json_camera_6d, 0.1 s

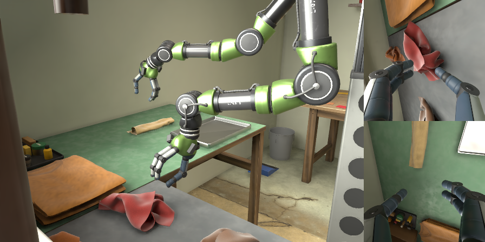R -171 -123 1447, -22 88 42, 84 39 -39, 70, tips 0 -44 145, 12 43 147, -12 43 147. L -54 169 939, -56 81 -16, 60 53 60, 43, tips 0 31 145, 12 -30 146, -12 -30 147. Base. Camera 534, -1 -95 -30
{"right": {"position": [-0.171, -0.123, 1.447], "rotation": [0.502, -0.266, 0.823, 0.837, 0.388, -0.386], "gripper": 0.070, "thumb": [0.000, -0.044, 0.145], "index": [0.012, 0.043, 0.147], "middle": [-0.012, 0.043, 0.147]}, "left": {"position": [-0.054, 0.169, 0.939], "rotation": [-0.574, -0.233, 0.785, 0.601, 0.531, 0.597], "gripper": 0.043, "thumb": [0.000, 0.031, 0.145], "index": [0.012, -0.030, 0.146], "middle": [-0.012, -0.030, 0.147]}, "base": [0.000, 0.000, 0.000]}

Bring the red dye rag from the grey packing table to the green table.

{"right": {"position": [-0.171, -0.122, 1.447], "rotation": [0.502, -0.266, 0.823, 0.837, 0.388, -0.386], "gripper": 0.070, "thumb": [0.000, -0.044, 0.145], "index": [0.012, 0.043, 0.147], "middle": [-0.012, 0.044, 0.147]}, "left": {"position": [-0.055, 0.171, 0.940], "rotation": [-0.587, -0.236, 0.774, 0.582, 0.542, 0.607], "gripper": 0.044, "thumb": [0.000, 0.031, 0.145], "index": [0.012, -0.030, 0.146], "middle": [-0.012, -0.030, 0.147]}, "base": [0.000, 0.000, 0.000]}
